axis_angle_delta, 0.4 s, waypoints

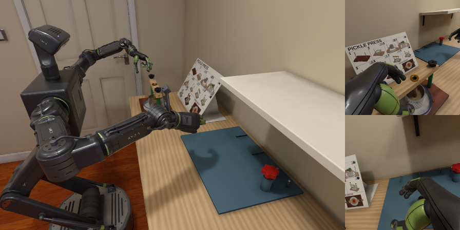R 565 -285 191, 21 74 -63, 96 -28 0, 57, tips 15 11 124, 24 83 125, 6 83 125, -10 40 66, -22 39 59. L 444 285 240, -5 -57 -82, -92 34 -18, 56, tips 15 -12 124, 24 -82 125, 7 -82 125, -10 -40 66, -21 -39 60. Base. Camera 330 -971 637, 20 84 -50, 97 -24 -1

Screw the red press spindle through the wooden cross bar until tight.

right position: 0.0 0.1 0.0; rotation: 0.17 0.82 0.54 0.2; gripper: 5.7; thumb: 0.0 -0.1 0.0; index: 0.0 0.1 0.0; middle: 0.0 0.0 0.0; ring: 0.0 0.0 -0.1; little: 0.0 0.0 -0.1
left position: 1.1 -0.5 0.3; rotation: -0.40 0.30 0.87 17.5; gripper: 5.6; thumb: 0.0 0.0 0.0; index: 0.0 0.0 0.0; middle: 0.0 0.0 0.0; ring: 0.0 0.0 -0.1; little: 0.0 0.0 0.0
base: 0.0 0.0 0.0
